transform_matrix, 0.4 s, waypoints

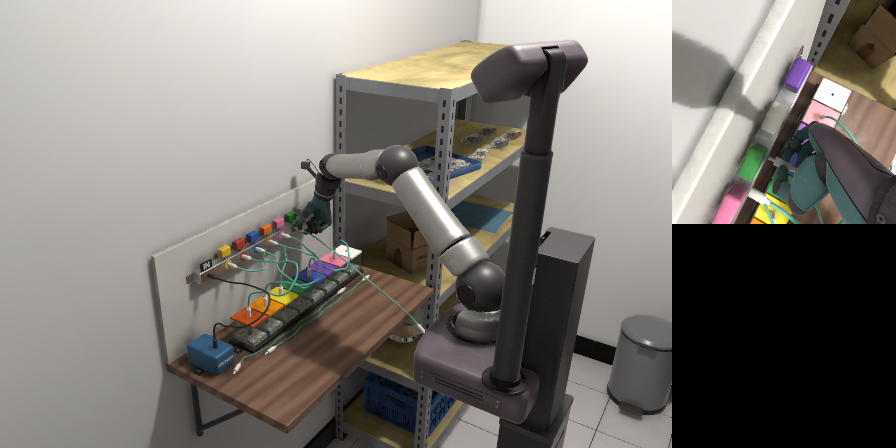R 710 -179 1068, 30 69 -66, 5 -70 -71, 0, tips 18 35 106, 19 55 108, 7 45 62, -10 43 56, -22 42 51. Base. Camera -328 1153 1854, 51 -76 -41, -83 -56 0
matrix: 0.952 0.052 0.301 0.710 -0.179 -0.704 0.687 -0.179 0.248 -0.708 -0.661 1.068; gripper: 0.000; thumb: 0.018 0.035 0.106; index: 0.019 0.055 0.108; middle: 0.007 0.045 0.062; ring: -0.010 0.043 0.056; little: -0.022 0.042 0.051
base: 0.000 0.000 0.000

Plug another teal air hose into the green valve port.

matrix: 0.952 0.052 0.303 0.717 -0.179 -0.704 0.687 -0.179 0.249 -0.708 -0.661 1.068; thumb: 0.020 0.047 0.100; index: 0.022 0.044 0.100; middle: 0.007 0.045 0.063; ring: -0.010 0.044 0.055
